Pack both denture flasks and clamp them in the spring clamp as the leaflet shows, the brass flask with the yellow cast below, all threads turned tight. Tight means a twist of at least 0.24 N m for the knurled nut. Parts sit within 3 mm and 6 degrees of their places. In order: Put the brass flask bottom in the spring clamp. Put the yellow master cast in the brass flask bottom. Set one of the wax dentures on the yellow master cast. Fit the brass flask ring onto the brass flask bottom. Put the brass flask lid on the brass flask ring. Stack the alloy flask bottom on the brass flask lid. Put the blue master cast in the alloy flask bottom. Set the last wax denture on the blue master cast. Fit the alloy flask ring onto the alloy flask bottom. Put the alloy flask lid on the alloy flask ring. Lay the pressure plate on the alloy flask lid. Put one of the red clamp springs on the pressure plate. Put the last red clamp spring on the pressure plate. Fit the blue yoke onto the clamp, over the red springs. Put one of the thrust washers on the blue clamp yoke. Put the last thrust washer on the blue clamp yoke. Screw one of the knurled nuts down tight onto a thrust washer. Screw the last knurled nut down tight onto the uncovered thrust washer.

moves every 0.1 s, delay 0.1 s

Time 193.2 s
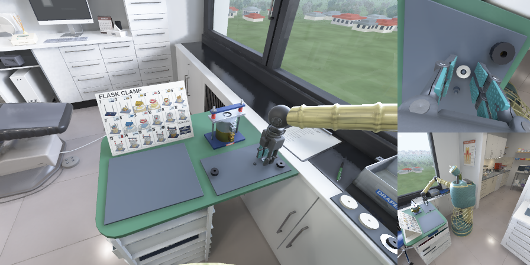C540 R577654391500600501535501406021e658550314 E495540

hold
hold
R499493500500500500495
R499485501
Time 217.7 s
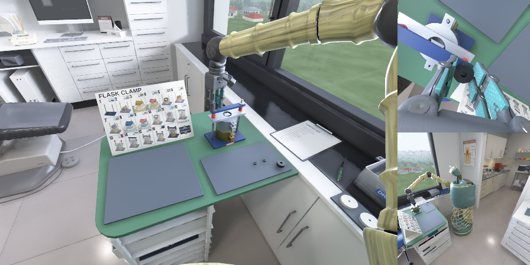C540 R518604426499600500405499469032e594506342 E495540

R499500499499553499500
R499500499499553500500e480481494
R499500499500553500500
R500501499500552500500e477482493
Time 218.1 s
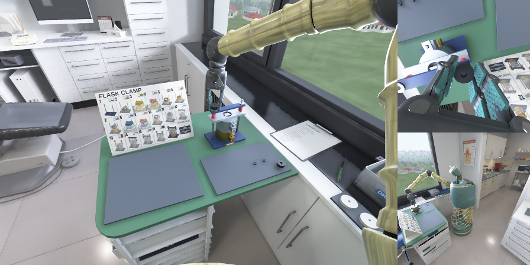C540 R518604426499600500408499539031e585498339 E495540

R500501499500552500500
R500501499500553500500e474483492
R500501499500553500500
R500501499499553500500e470484492
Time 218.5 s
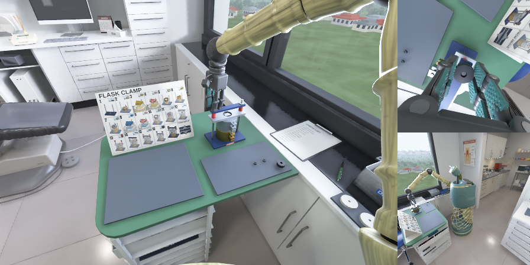C540 R518604426499600500465499594031e574490336 E495540

R500501499499553499500e469485492
R500501499500552499500
R500501499500552499500e464488491
R500501499499552499500
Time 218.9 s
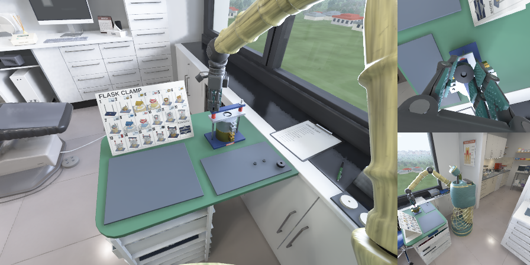C540 R518604426499600501544500590031e560484332 E495540

R500501499499552499500e461492492
R500501499499536499500
R500501499499515499500
hold
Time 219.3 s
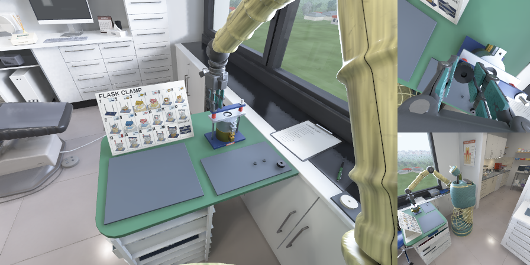C540 R518604426499600500584500555031e549482329 E495540

hold
R500500500500500500500
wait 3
R500500499500493500512e496500499
R500501499500485500500e495500499
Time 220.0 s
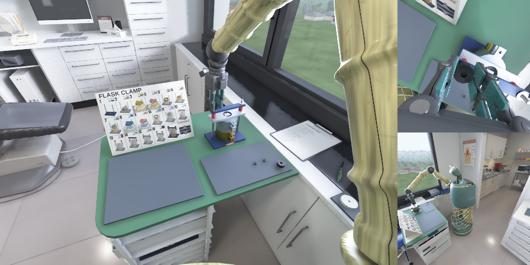C540 R518604426499600500583500555032e547482329 E495540

R500501499500469500500
R500500499500454500500
R501500500500448500500e537508509
R500499500500446500500
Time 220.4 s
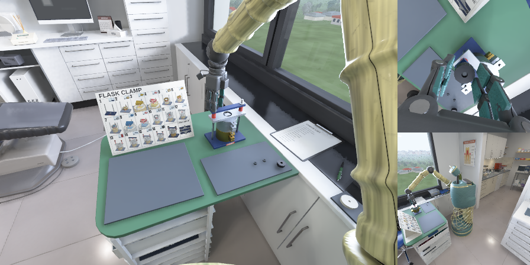C540 R518604426500600500542500591044e557483331 E495540

R499499500500446500500e537513510
R499500500500446500500
R500500500500446500500e535517510
R499500500499446500500
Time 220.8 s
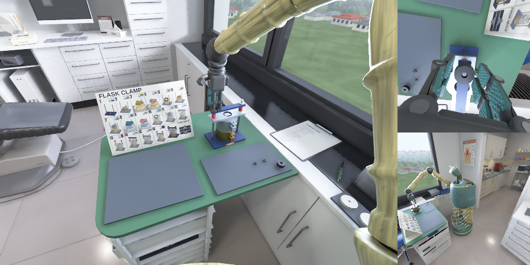C540 R518604426500600500461499592044e573490335 E495540

R499500500499446500500e530519510
R499500500500446500500
R500500500500446501500e527519508
R500500499500446501500e526521508
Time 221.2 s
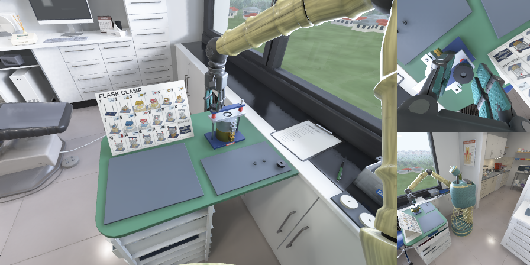C540 R518604426500600500406500533044e585498339 E495540

R500500500500447500500e523521507
R499500500500446500500
R499500500500446500500e519520507
R499500499500446500500
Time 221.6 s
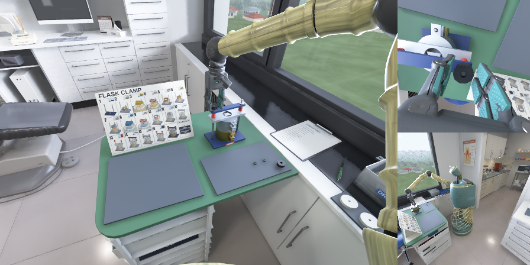C540 R518604426500600500412500453044e594507342 E495540

R500500500500446500500e516519506
R500500500500446500500
R500500500500447500500e513518505
R499500500500448500500
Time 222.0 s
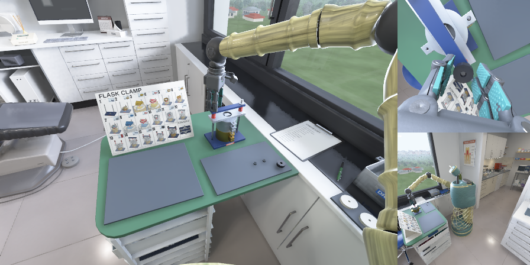C540 R518604426500600500476500403044e600515345 E495540

R499500500500449500500e510517505
R499500499500449500500
R500500500500450500500e509516504
R500500500500449500500
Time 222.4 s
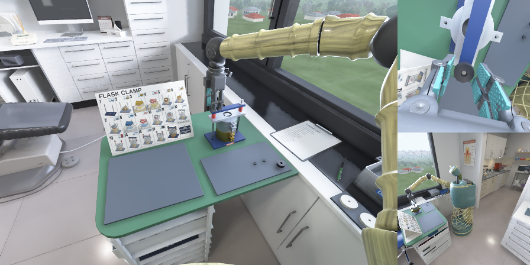C540 R518604426500600500552500414044e604522347 E495540

R499500500500448500500e507514503
R499500500500449500500
R500500499500449500500e507514503
R500500499500449500500
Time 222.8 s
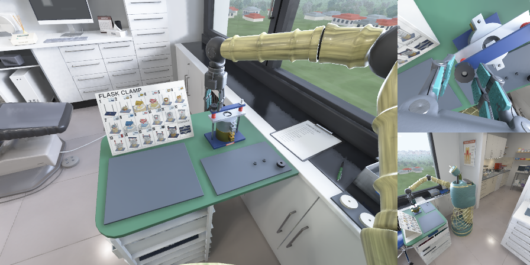C540 R518604426500600500597500477044e607528348 E495540

R500500500500461500500
R499499500500482500500
hold
hold
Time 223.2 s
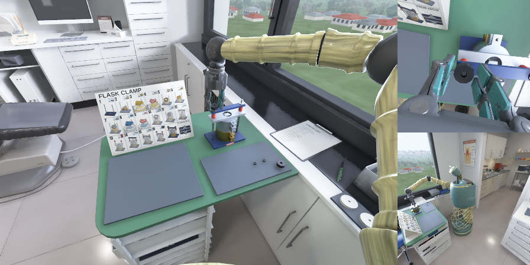C540 R518604426500600500597500523044e608530349 E495540

hold
R500500500500504500483e502503500
R500500500500511500500
R500500500500527500500
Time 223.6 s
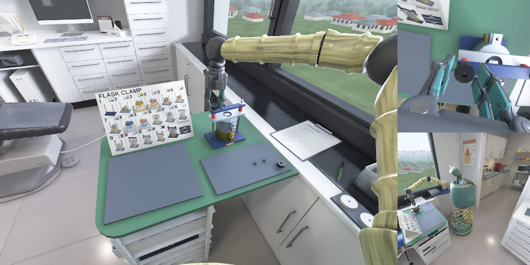C540 R518604426500600500599500515032e608530349 E495540

R499500500500543500500e496490498
R499500499500549500500
R499500499500550500493e494487497
R499500499500551500500
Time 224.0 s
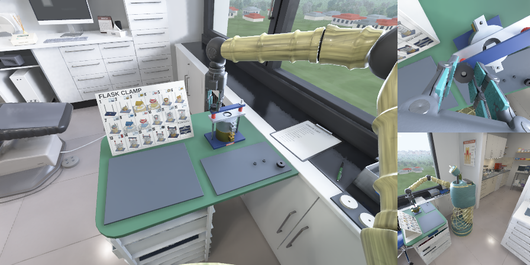C540 R518604426500600500585500447031e606525348 E495540

R499500499500551500500e494487496
R499500499500551500500
R499500499500550500500e492486496
R499500499500552500500
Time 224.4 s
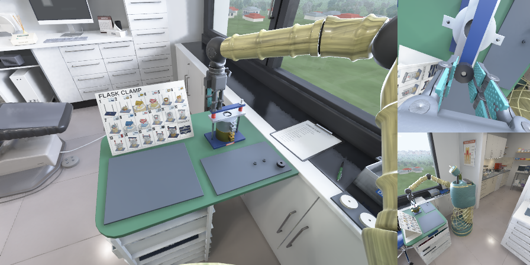C540 R518604426500600500523500403031e603519346 E495540

R499500499500553500500e490484496
R499500499500553500500
R499500499500553500500e487483495
R499500499499553500500
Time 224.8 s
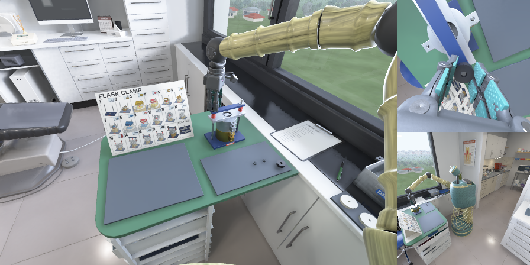C540 R518604426499600500444500417031e598511344 E495540

R499500499499553500500e484482495
R499500499500553500500
R499501499500553500500e482481494
R499501499499554500500
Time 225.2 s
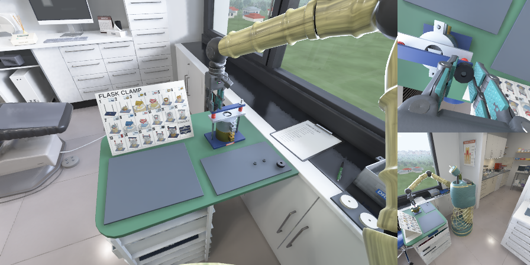C540 R518604426500600501401500483031e590503341 E495540

R499501499499554500500e478482493
R499501499500554500500
R499501499500553499500e475482493
R499501499499554499500
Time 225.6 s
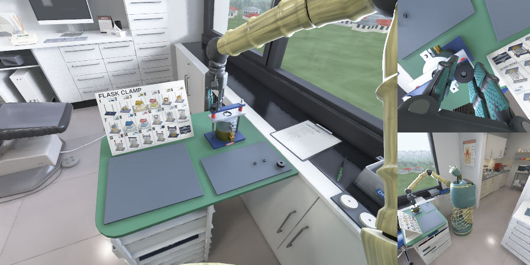C540 R518604426499600500421499561031e580494338 E495540

R499501499499554500500
R499501499499553499500e468484492
R499501499499553499500
R500501499499553499500e465487492
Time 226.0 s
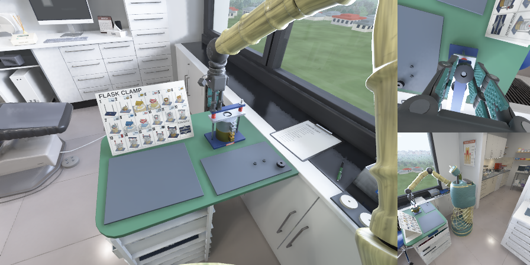C540 R518604426499600500492500600031e567487334 E495540

R500501499499553499500
R500501499499553499500e462490492
R500501499499553499500
R500501499499539499500e471496494
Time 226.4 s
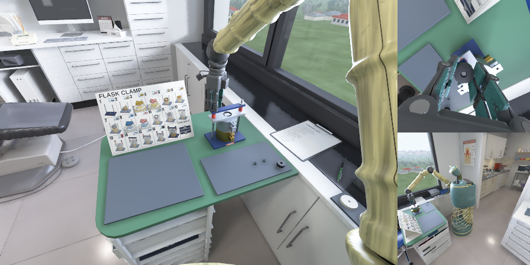C540 R518604426499600500567500574031e550482330 E495540

R500501499500517499500
R500501499
hold
R500500500500500500500
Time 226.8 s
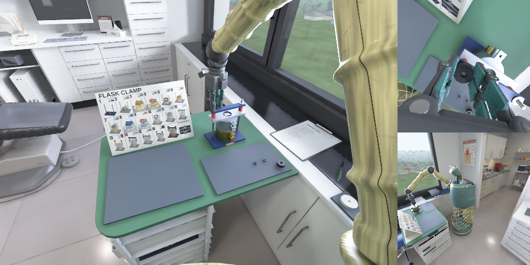C540 R518604426499600500578500562031e548482329 E495540

hold
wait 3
R500500499500493500513e495500499
R500501499500485499500e494500499
R500501499500469499500
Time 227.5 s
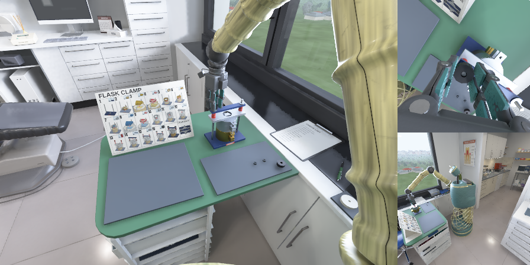C540 R518604426500600500571500570045e546481329 E495540

R500500500500454500500
R501500500499448501500
R500500500499446500500e539511510
R499499500500445500500
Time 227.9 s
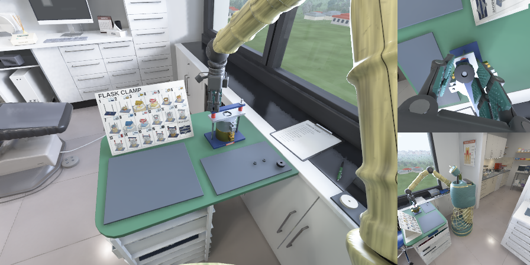C540 R518604426500600500502500600044e560485332 E495540

R499500500500446501500e537514509
R500500500500446501500
R500500500500446500500e533517509
R499500500500446500500
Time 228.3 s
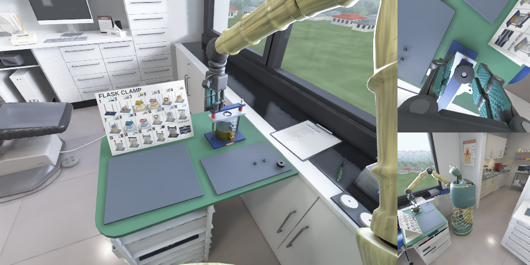C540 R518604426500600500427500569044e576491336 E495540

R499500500500446500500e529519509
R499500500500446500500
R500500500500447500500e524520508
R500500499500447500500
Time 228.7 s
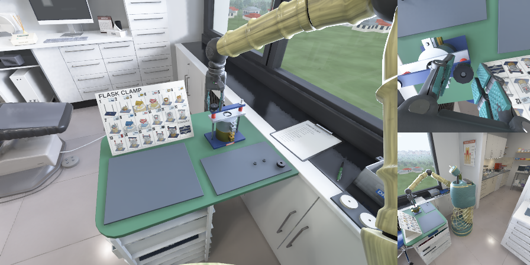C540 R518604426500600500400500492044e587500340 E495540

R500500499500447500500e521521507
R499499500500447500500
R499500500500446500500e517520507
R499500500500446500500
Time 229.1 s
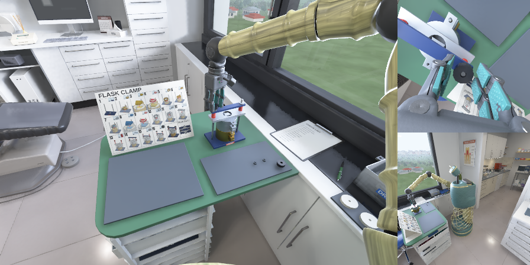C540 R518604426500600500438500421044e596508343 E495540

R500501499500446500500e515519506
R500500500500447500500
R500500500500448500500e512518505
R500500500500448500500
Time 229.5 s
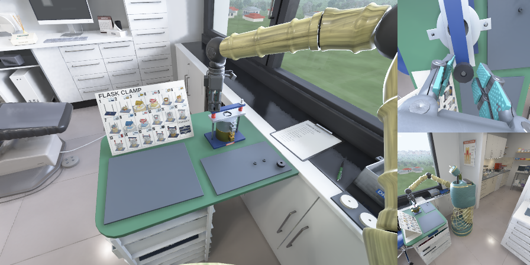C540 R518604426500600500515500401044e602517345 E495540

R499500500500448500500e509517505
R499500500500449500500
R500500499500449500500e508515504
R499500499500449500500
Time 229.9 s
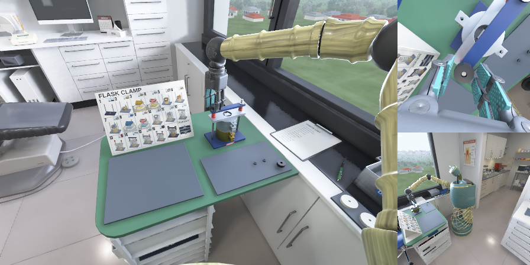C540 R518604426500600500581500441044e605523347 E495540

R500500500500448500500e507515504
R500500500500449500500
R500500500500449500500e505513503
R499500499500460500500
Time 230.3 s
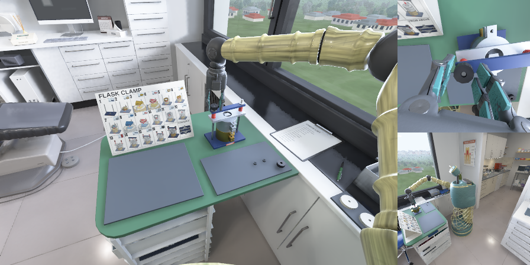C540 R518604426500600500599500516044e608529349 E495540

R499500500500481500500
hold
hold
hold
R500499500500504500478
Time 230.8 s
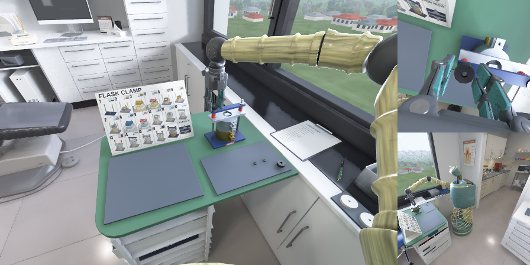C540 R518604426500600500594501533044e608530349 E495540

R500499500500511500500
R499500499500528500500e498495499
R499500499500543500500
R499500499500550500500e495488497
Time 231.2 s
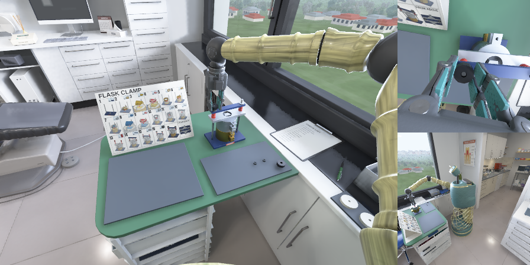C540 R518604426499600500600501503031e607527348 E495540

R499500499500552500500
R499500499500551500500e494487497
R499500499500552500500
R499500499500551500500e492487497
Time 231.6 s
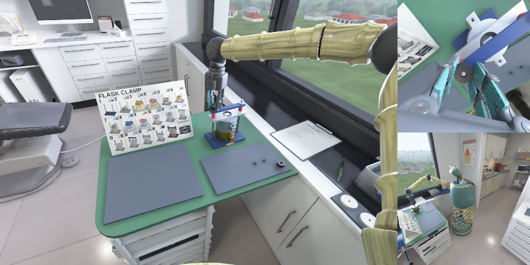C540 R518604426500600500572500431031e604521347 E495540

R499500499500551500500
R499500499500552500500e490485496
R499500499500552500500
R499500499500551500500e489484496
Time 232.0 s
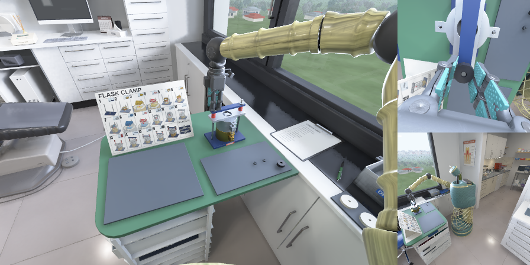C540 R518604426500600500502500400031e600514345 E495540

R499500499500551500500
R499500499500551500500e486483495
R499500499499551500500
R499500500499551500500e483482495
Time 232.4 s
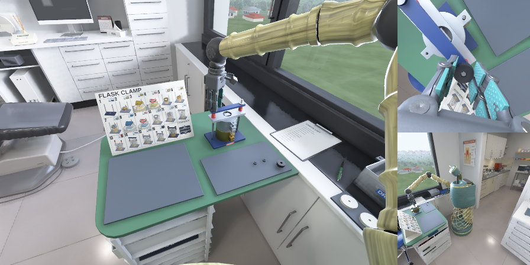C540 R518604426499600500430500428031e594507342 E495540

R499501499499552500500
R499501499500551500500e481483494
R499501499500551500500
R499501500499551500500e478483494
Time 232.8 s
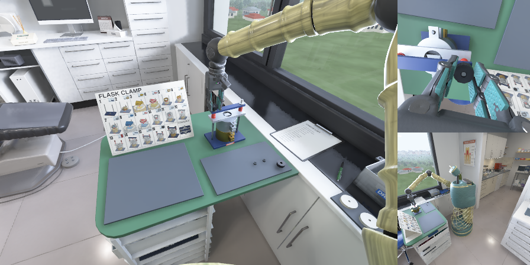C540 R518604426499600500400499500031e586499339 E495540

R499501500499551500500
R499501500500551500500e475483493
R499501499500552499500
R499501499500552499500e470484492
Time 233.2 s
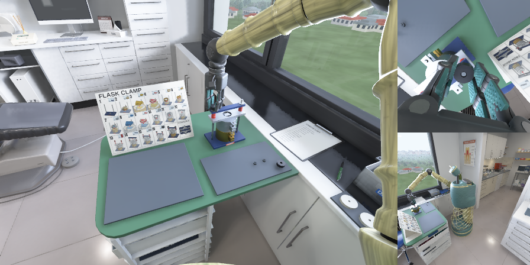C540 R518604426499600500429499571031e574491336 E495540

R499501499500552499500
R499501500500551499500
R499501500500551499500e466489492
R499501500500551499500
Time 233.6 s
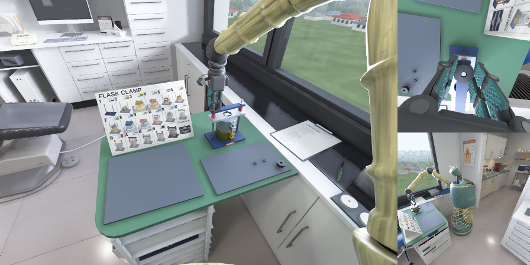C540 R518604427499600500501500600031e561485333 E495540

R500501500499551500500
R500501500499551499500e462493493
R500501500499548499500
R500501500500530499500
